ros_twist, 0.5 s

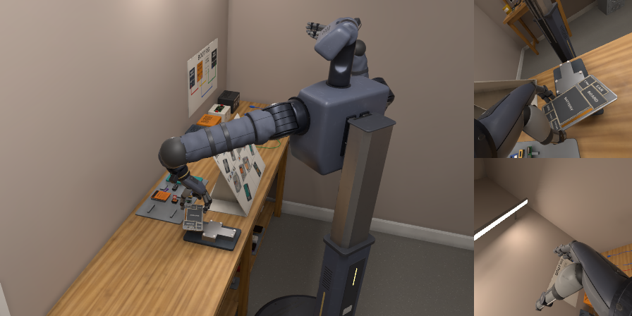R 527 -295 658, 63 77 11, 77 -64 5, 96, tips 15 -12 123, 21 106 124, 4 106 125, -13 107 122, -28 104 102. L 338 380 87, 2 12 -99, 53 84 12, 69, tips 15 -5 124, 23 -89 125, 6 -89 125, -10 -43 56, -22 -42 51. Base. Camera -921 1058 1135, 71 -49 -50, -55 -83 4

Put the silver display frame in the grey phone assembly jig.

right_twist: {linear: {x: 0.000, y: 0.000, z: 0.000}, angular: {x: 0.00, y: 0.00, z: 0.00}}
right_gripper: {position: 0.096}
right_thumb: {thumb_x: 0.000, thumb_y: 0.000, thumb_z: 0.000}
right_index: {index_x: 0.000, index_y: 0.000, index_z: 0.000}
right_middle: {middle_x: 0.000, middle_y: 0.000, middle_z: 0.000}
right_ring: {ring_x: 0.000, ring_y: 0.000, ring_z: 0.000}
right_little: {little_x: 0.000, little_y: 0.000, little_z: 0.000}
left_twist: {linear: {x: -0.088, y: -0.033, z: 0.002}, angular: {x: 0.04, y: -0.03, z: -0.70}}
left_gripper: {position: 0.054}
left_thumb: {thumb_x: 0.000, thumb_y: 0.000, thumb_z: 0.000}
left_index: {index_x: 0.000, index_y: 0.000, index_z: 0.000}
left_middle: {middle_x: 0.000, middle_y: 0.000, middle_z: 0.000}
left_ring: {ring_x: 0.000, ring_y: 0.000, ring_z: 0.000}
left_little: {little_x: 0.000, little_y: 0.000, little_z: 0.000}
cmd_vel: {linear: {x: 0.000, y: 0.000}, angular: {z: 0.000}}
